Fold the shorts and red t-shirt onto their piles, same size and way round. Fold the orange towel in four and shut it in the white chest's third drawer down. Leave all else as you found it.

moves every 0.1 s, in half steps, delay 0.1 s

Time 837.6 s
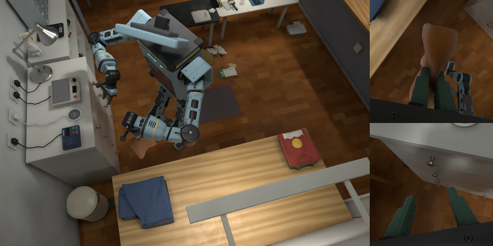C564 R365870472459585466435500576049e355820560 L430841393501600500435500576009e504800375

B476496430
B477497434
B479497439
B481497444
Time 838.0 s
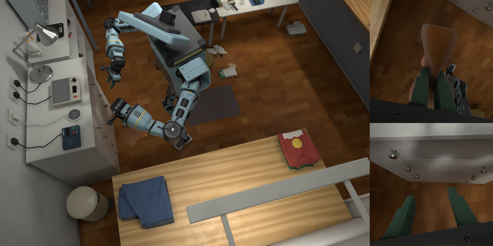C564 R367870504453585475453500588049e376820592 L414841413501600500453500588009e482800380

B483497449
B485497455
B486498461
B488498467
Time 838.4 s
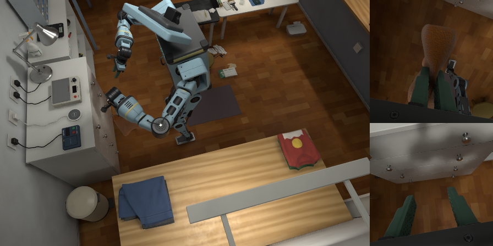C564 R373870527450585483467500595049e396820612 L406841429501600500467500594009e468800386

B491498474
B494499481
B496499488
B498499494
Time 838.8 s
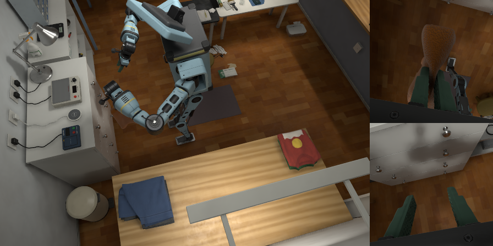C564 R378870538448585487475500597049e408820622 L402841439501600500475500597009e461800391

hold
hold
hold
hold
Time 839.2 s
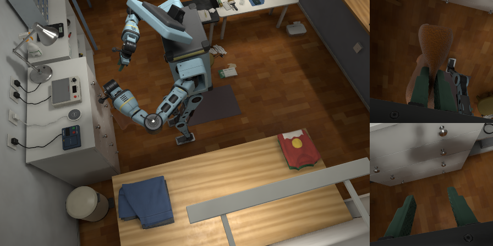C564 R378870540448585488476500597049e409820623 L402841440501600500476500597009e460800391

hold
hold
E499499
E484497
